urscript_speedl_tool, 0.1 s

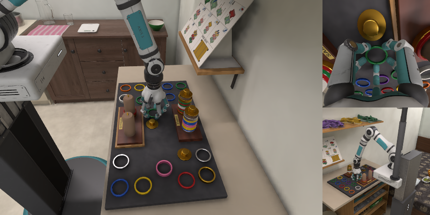R -19 611 644, 0 100 0, -42 0 91, 55, tips 0 -35 147, 34 -11 146, 22 30 146, -21 29 146, -34 -11 146. Base. Camera 1464, 2 67 74, 100 -3 0

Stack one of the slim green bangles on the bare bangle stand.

speedl(in_tool([-0.003, -0.007, -0.015, 0.00, 0.00, 0.00]), a=5)
rq_move(190)
set_thumb([0.000, 0.000, 0.000])
set_index([0.000, 0.000, 0.000])
set_middle([0.000, 0.000, 0.000])
set_ring([0.000, 0.000, 0.000])
set_little([0.000, 0.000, 0.000])
set_base([0.000, 0.000, 0.00])
